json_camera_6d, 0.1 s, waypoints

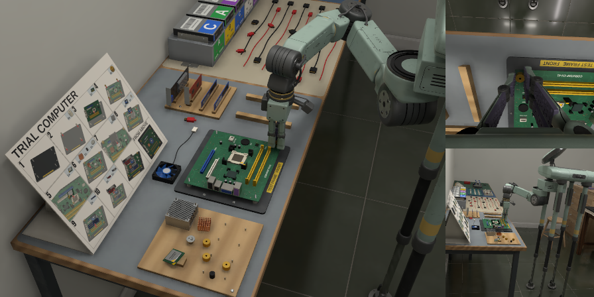R 149 -24 1396, 1 76 65, -30 63 -72, 15. Base. Camera 936, -1 -76 -65
{"arm": {"position": [0.149, -0.024, 1.396], "rotation": [0.953, 0.192, -0.234, -0.303, 0.625, -0.719], "gripper": 0.015}, "base": [0.000, 0.000, 0.000]}

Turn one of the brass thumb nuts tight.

{"arm": {"position": [0.149, -0.024, 1.396], "rotation": [0.499, 0.564, -0.658, -0.867, 0.331, -0.373], "gripper": 0.000}, "base": [0.000, 0.001, 0.000]}
